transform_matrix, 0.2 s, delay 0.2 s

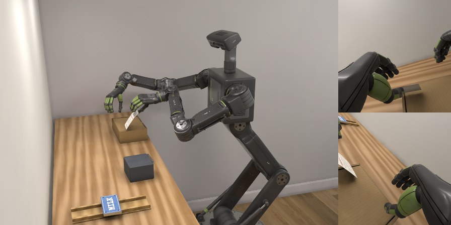R 619 -244 133, 3 36 -93, 78 57 25, 46, tips 15 16 124, 21 77 125, 4 77 126, -12 78 122, -27 80 109. L 523 -87 181, 58 -22 -78, -81 -22 -54, 32, tips 15 -23 124, 21 -69 126, 4 -70 125, -12 -70 121, -27 -72 109. Base. Camera 766 1898 840, -20 -93 -32, -98 22 -2
right matrix: -0.623 0.782 0.035 0.619 0.739 0.573 0.355 -0.244 0.258 0.247 -0.934 0.133; gripper: 0.046; thumb: 0.015 0.016 0.124; index: 0.021 0.077 0.125; middle: 0.004 0.077 0.126; ring: -0.012 0.078 0.122; little: -0.027 0.080 0.109
left matrix: 0.054 -0.810 0.583 0.523 -0.950 -0.221 -0.220 -0.087 0.307 -0.543 -0.782 0.181; gripper: 0.032; thumb: 0.015 -0.023 0.124; index: 0.021 -0.069 0.126; middle: 0.004 -0.070 0.125; ring: -0.012 -0.070 0.121; little: -0.027 -0.072 0.109
base: 0.000 0.000 0.000

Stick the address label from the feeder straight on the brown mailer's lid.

right matrix: -0.616 0.787 0.036 0.621 0.744 0.566 0.356 -0.244 0.260 0.246 -0.934 0.132; ring: -0.012 0.078 0.121
left matrix: 0.097 -0.790 0.605 0.538 -0.948 -0.259 -0.186 -0.140 0.304 -0.556 -0.774 0.180; thumb: 0.015 -0.022 0.125; index: 0.021 -0.070 0.125; little: -0.027 -0.071 0.109
